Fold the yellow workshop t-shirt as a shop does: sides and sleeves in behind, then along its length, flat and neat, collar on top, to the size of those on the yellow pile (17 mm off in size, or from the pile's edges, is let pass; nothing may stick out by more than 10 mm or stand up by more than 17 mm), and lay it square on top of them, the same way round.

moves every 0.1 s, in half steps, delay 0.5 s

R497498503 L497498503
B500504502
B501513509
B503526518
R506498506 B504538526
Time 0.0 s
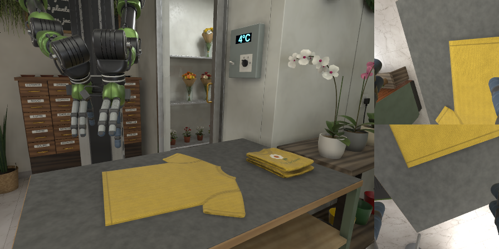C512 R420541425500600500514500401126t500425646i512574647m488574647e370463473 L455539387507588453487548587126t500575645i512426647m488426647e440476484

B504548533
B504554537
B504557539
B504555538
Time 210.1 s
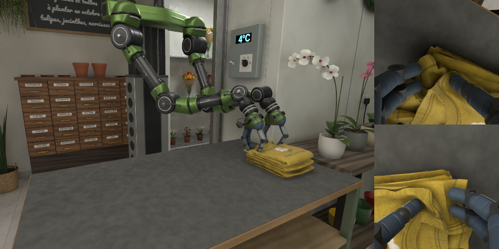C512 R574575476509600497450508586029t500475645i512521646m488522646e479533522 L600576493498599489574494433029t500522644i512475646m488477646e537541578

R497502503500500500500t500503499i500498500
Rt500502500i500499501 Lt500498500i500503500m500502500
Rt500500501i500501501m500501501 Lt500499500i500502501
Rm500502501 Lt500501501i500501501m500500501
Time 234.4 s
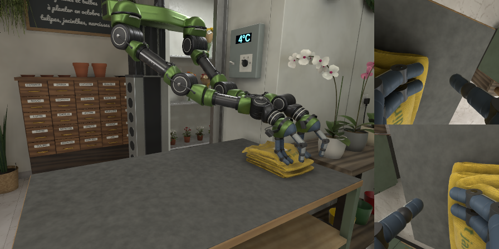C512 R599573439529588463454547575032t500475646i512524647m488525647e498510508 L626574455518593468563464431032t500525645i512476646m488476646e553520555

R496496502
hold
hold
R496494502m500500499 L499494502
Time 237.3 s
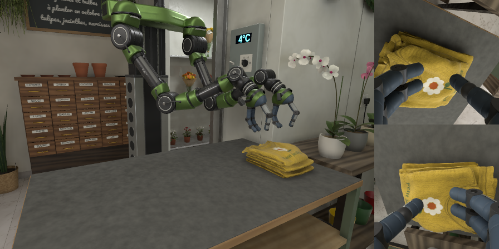C512 R575550468521596480450528582032t500475646i512524647m488524647e479533522 L607551488508596474571476434032t500525645i512476646m488476647e541539575

hold
hold
hold
hold
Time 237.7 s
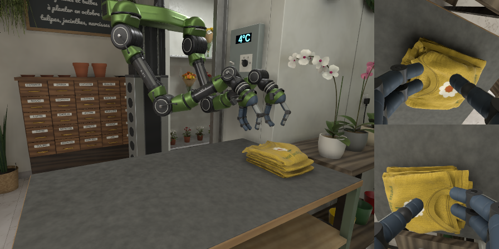C512 R569551476519597482450525583032t500475646i512524647m488524647e474537525 L603552496507597475572478434032t500525645i512476646m488476647e537542580

hold
R500498500
R500500500
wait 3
Rt500496500i500504500m500504500 Lt500505500i500496500m500496500
R499500502t500488500i500512500m500512500 L499500502500498500500t500513500i500487500m500487500
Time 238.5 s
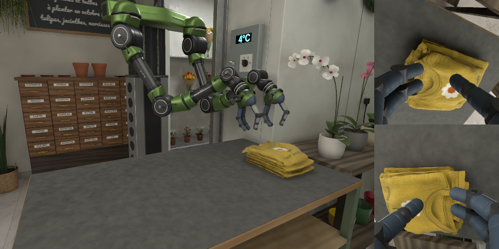C512 R568552477518597483450524583032t500475646i512524647m488524647e474537525 L602552497507597475572478434032t500525645i512476646m488476647e537542581

R499502502t500480500i500520500m500520500 Lt500520500i500480500m500480500
R500504503t500475500i500525500m500525500 L500502500t500525500i500475500m500475500
R502506504498500499500t500474500i500527500m500527500 L501504498500498497500t500526500i500473500m500473500
R502508504497500497500t500480499i500520499m500520499 L504506498t500519500i500480500m500480499
R502510504495500496500t500489499i500511499 L505508497499498494500
R503512505 L508510496
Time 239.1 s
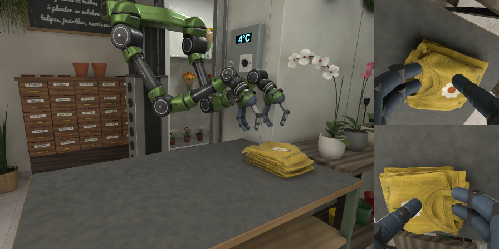C512 R568552476518597483450524583041t500470646i512529647m488529647e474537525 L602552497507597475572478434042t500530646i512471646m488472647e537542581

R502514507495500496500 L508510496499498494500
R505516507495500496500 L509512495499498494500
R506518508493500496500 L511514496499496494500
R506520508493500496500 L512514495498496493500
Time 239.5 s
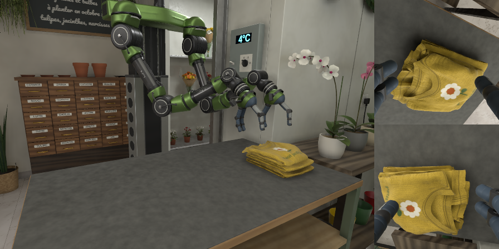C512 R569553477519597482450525583101t500440646i512559647m488559647e474537526 L603553497508597476573478435102t500560646i512441647m488441647e537542581

R506522508493500496500 L512516495
R505522509493500496500 L512514495498496493500
R506522508493500496500 L512516495498496493500
R506520508494500495500 L512516495498496493500
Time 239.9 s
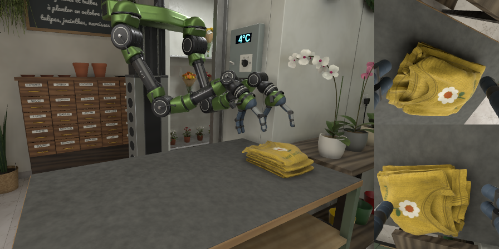C512 R570555478520596480450528582109t500436645i512562647m488563647e472538527 L605555496510596475573476436109t500564646i512437647m488437646e536543581

R506520508494500495500 L512516495499496494500
R506520508494500495500 L512514495499496494500
R506520508493500496500 L512514495499496494500
R506520508493500496500 L509514495498498493500
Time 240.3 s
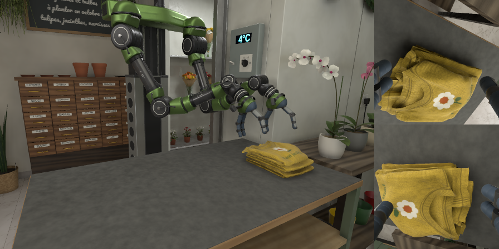C512 R571559479522595476451532581109t500436645i512562647m488563647e471539528 L607557495514596475573473437109t500564646i512437647m488437646e536543582

R506518508493500496500 L509512495498498493500
R505518507 L508512496499498494500
R503514505495500496500 L508510496499498494500
R503512505 L505508497
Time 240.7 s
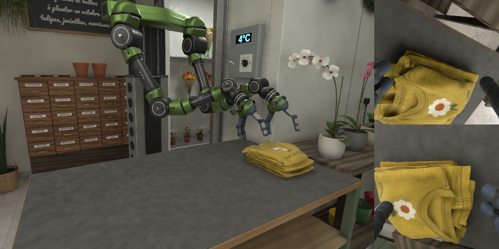C512 R573562480524593473452536580109t500436645i512562647m488563647e470540530 L609560494517595475574470439109t500564646i512437647m488437646e536543582

R502508504497500497500 L505506497500498497500
R502506504 L504504498500498497500
R500504503
R499504502498500499500 L500502500
